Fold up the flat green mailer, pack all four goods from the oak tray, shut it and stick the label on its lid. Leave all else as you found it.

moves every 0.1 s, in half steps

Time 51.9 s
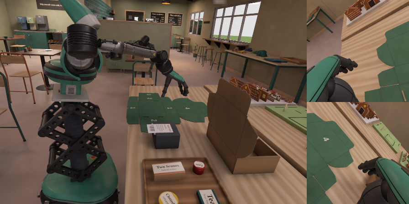C523 R531577469500600499591500541096t515488623i521606624m504606625r487607622l472604602e443513407 L512570574500600499409500458096t515512623i521394624m504394625r487393622l472396602e428552616

hold
R498492500e501514492 L500492498e502512489
R498476500e501526482 L498476498e503524471
R500462500e503524479 L498462498e501526457
R500462498e506514485 L498462498e500520451
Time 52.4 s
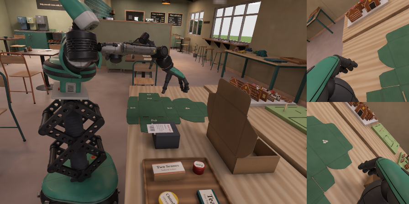C523 R531571468501600499591500541096t515488623i521606624m504606625r487607622l472604602e443517405 L511564573500600499409500458096t515512623i521394624m504394625r487393622l472396602e429555611

R500478500e507510491 L500478500e500524453
Re505512495 L502496502e502530461
Le500524478
hold
hold
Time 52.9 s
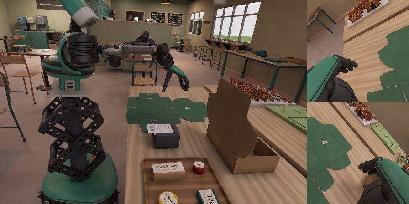C523 R531570469500600499591500541096t515488623i521606624m504606625r487607622l472604602e444519404 L512563574500600499409500458096t515512623i521394624m504394625r487393622l472396602e429560603

hold
B500501499
B498505495
R500500500 B496511489
B493519481
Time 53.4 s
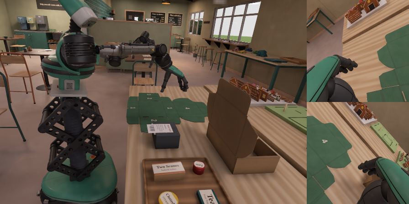C523 R528570467500600499592500539096t515488623i521606624m504606625r487607622l472604602e441519404 L511563573500600500408500460096t515512623i521394624m504394625r487393622l472396602e429560604

B490526474
B488533468
L494498503 B487539462
B485544456
B484549452
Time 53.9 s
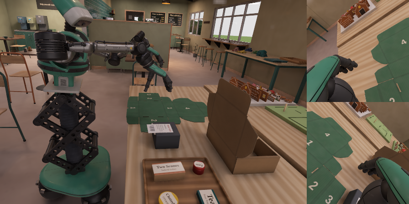C523 R506570464500600499596500526096t515488623i521606624m504606625r487607622l472604602e414519412 L504563570500600499404500473096t515512623i521394624m504394625r487393622l472396602e427560612

B483552449
B482555446
B481556444
B481557443
B482557444
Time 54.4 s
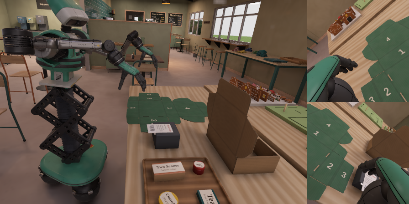C523 R474570464500600499600500507096t515488623i521606624m504606625r487607622l472604602e374518431 L492562569500600499400500493096t515512623i521394624m504394625r487393622l472396602e425560624

B482556446
B483553448
B484549451
B485545455
R502502498 B486540460
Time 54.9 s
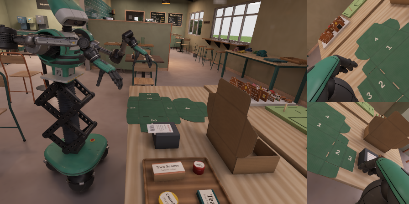C523 R446570470500600499599500489096t515488623i521606624m504606625r487607622l472604602e341518456 L483563570500600499401500510096t515512623i521394624m504394625r487393622l472396602e427560636

B488534466
B490527473
B493520480
B495513487
B498506494
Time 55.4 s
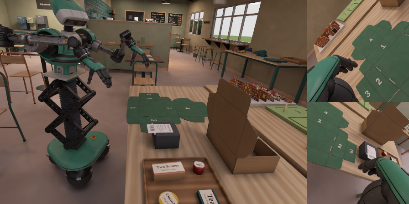C523 R434570474500600499598500481096t515488623i521606624m504606625r487607622l472604602e326518470 L478563571500600499402500518096t515512623i521394624m504394625r487393622l472396602e428560642

hold
hold
hold
hold
hold
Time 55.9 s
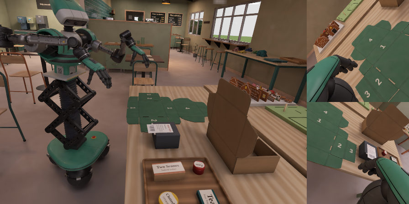C523 R434570473500600499598500481096t515488623i521606624m504606625r487607622l472604602e325519470 L479563570500600499402500518096t515512623i521394624m504394625r487393622l472396602e428560642

Lt503498501i500498499
Lt530479502i501490496m500493499r500498499
Lt555449491i503474485m500482496r499488496l498497498
Lt555422471i505467477m500468489r497480491l494491493
Lt521411454i505472477m500463480r496468480l490485487
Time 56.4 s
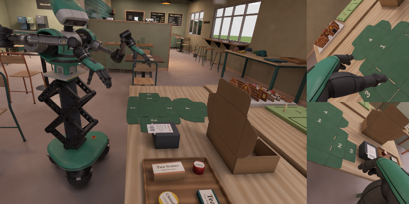C523 R434570473500600499598500481096t515488623i521606624m504606625r487607622l472604602e325519470 L479563570500600499402500518069t577452608i525368609m504368619r486377615l469392600e428560642

Lt490432460i503482483m500476485r496476482l490483483
Li501492491m500489491l493489488
Lt488488494i501497497m501496496r499499499l497497496
Lt492499503i501507507m500519513r500509508l499498498
Lt491509512i502517514m501569519r503549521l502519512
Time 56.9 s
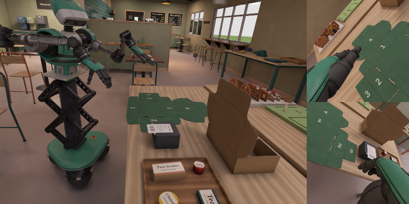C523 R434570473500600499598500481096t515488623i521606624m504606625r487607622l472604602e325519470 L479563570500600499402500518024t558401579i527362603m504361614r483365607l461381590e428560642

Lt484516515i503520516m501604486r506592499l510560510
Lt477518512i502522514m501584448r507590457l516580480
Lt481514509m501540441r505552441l514559453
Lt490507503i499510504r502513459l508521456
Lt497503501i499505502l503501481
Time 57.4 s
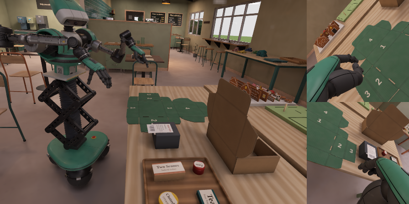C523 R434570473500600499598500481096t515488623i521606624m504606625r487607622l472604602e325519470 L478563570500600499402500518000t533421596i529389621m506460566r490463563l478463558e428560642

Lt500502499m500500497r500500494l501500495
Rt504502501i500502499 Ll500500497
Rt531521502i501510496m500507499r500502499 Lt500501500
Rt555551491i503526485m500518496r499512496l498504498
Rt555578471i505533477m500531489r497520491l494509493 Lt499500500
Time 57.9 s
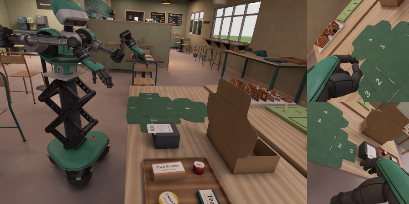C523 R434570473500600499598500481086t559519622i523622617m504619623r487614619l471606601e325519470 L479563570500600499402500518000t533422595i529390622m506460564r490463559l478463555e428560642

Rt520589454i505528477m500537480r496532480l490515487
Rt490568460i503518483m501524485r496524482l490515485
Rt479538477i501508491m501512490
Rt489512493i501503497m500505496r499501499l497504496
Rt494500504i501493507m500482513r500492508l499502498
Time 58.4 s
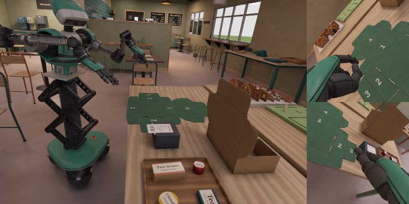C523 R434570473500600499598500481031t561600577i527641600m504651605r483641602l461620589e325519470 L479563570500600499402500518000t533422595i529390622m506460564r490463559l478463555e428560642

Rt491491512i502483514m500431520r503452521l502481512
Rt483485515i502480516m501395487r506408499l510438512
Rt476482512i502478514m501414444r507409453l516419480
Rt481489505m501459441r505447438l514441454
Rt490494503i500489505l509477457
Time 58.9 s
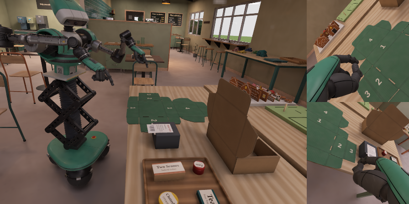C523 R434570473500600499598500481000t534582593i529614620m505540569r490537566l477536567e325519470 L479563570500600499402500518000t533422595i529390622m506460564r490463559l478463555e428560642

Rt497497500l503500479
Rt500497501m500500497r500501496l501501493
R517514505500496498500 L508524497499506496500e499504518
R556544517501486492500t500498501m500500499 L526574486496520490500e492524540
R588570528502478488500t500499500 L541616479493532485500e477554542
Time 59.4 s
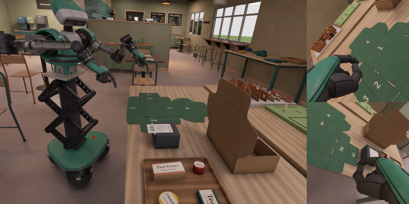C523 R438573475502600499599498485000t534579594i529610622m505540564r490538558l478537555e329526469 L481569569503600498403503524000t533422595i529390622m506460564r490463559l478463555e428562646

R600582530502476488500t499499500 L547634476491536483500
R601580532500476486500 L546634474491538481500
R599580532500476486500 L545634476491538481500
R599578532500476486500 L543632477489536482500
R601578532500476486500 L545634476489536482500
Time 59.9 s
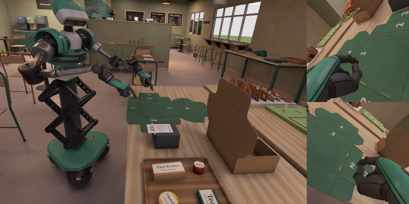C523 R467597483513599503599486509000t533578594i529610622m505540564r490538558l478537555e351560474 L494607561517598487420521556000t533422595i529390622m506460564r490463559l478463555e420576651

R601580532499476484500 L538610482491530483500
R600582530501476484500 L521560492
R598580530501478484500
R596576529499478484500 L500500500498502498500
R581562525498482488500 L498500500
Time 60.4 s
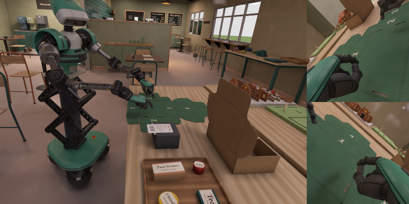C523 R493617491524597509592474529000t533578594i529610622m505540564r490538558l478537555e375572490 L499618559521596482427528563000t533422595i529390622m506460564r490463559l478463555e418578650

R545534515499490492500
R515510504
hold
hold
L500498500
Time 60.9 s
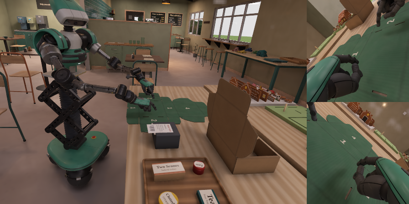C523 R497620492526596509591472531000t533578594i529610622m505540564r490538558l478537555e382572496 L498618559521596481427528563000t533422595i529390622m506460564r490463559l478463555e418578650

hold
hold
L500498498
hold
hold
hold
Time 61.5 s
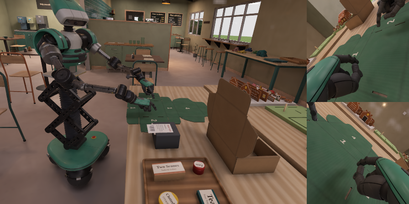C523 R497620492526596509591472531000t533578594i529610622m505540564r490538558l478537555e382572496 L499618559521596481427528563000t533422595i529390622m506460564r490463559l478463555e418578650

R500520500 L500522500
R500538500 L500542500
R500540500 L500546500
R500526500 L500534500
R500518500 L498526500
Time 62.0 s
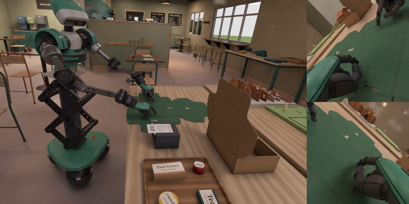C523 R497627492526596509591472531000t533578594i529610622m505540564r490538558l478537555e383574498 L499625559521596481427528563000t533422595i529390622m506460564r490463559l478463555e417580648

R498516500 L498520500
R500510500 L500510500
hold
L500506500
Li501502500
Ri500498500
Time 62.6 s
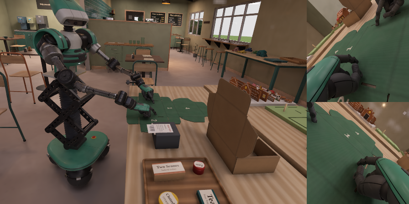C523 R497629492527596509591471531000t533578594i529611621m505540564r490538558l478537555e384574500 L499628559522596481428529563000t533422595i528389621m506460564r490463559l478463555e416581648

R500506500 L500508500
R500510500i499497501 L500510500i501503501
hold
hold
hold
Ri500496502 Li500504502
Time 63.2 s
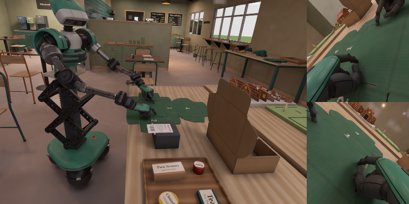C523 R497629492527596509590471531000t533578594i529611620m505540564r490538558l478537555e384574500 L499628559522596480428529562000t533422595i529388620m506460564r490463559l478463555e416581648

Ri500495502
B499506500
Ri499495502 Li501505502 B497518499
Li500506503 B495532499
Ri501495502 B493543499
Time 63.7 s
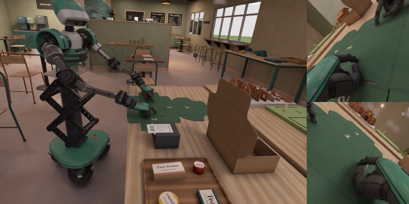C523 R497629499528595510591470530000t533578594i527612621m505540564r490538558l478537555e384574506 L499628566522596481428529563000t533422595i531386620m506460564r490463559l478463555e416581654

Ri502494502 Li498509504 B491550500
Ri502494502 Li498508503 B490554499
Ri502494502 B491553499
B492549499
Ri502495502 Li497508503 B493541499
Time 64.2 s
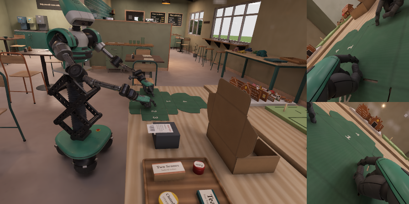C523 R497629527528596509591471530000t533578594i528610621m505540564r490538558l478537555e384574533 L499628594522596480428530563000t533422595i530388621m506460564r490463559l478463555e417581681

Ri502495502 Li497509503 B494531499
Ri502495502 B497519499
Li498510503
Li498510503
hold
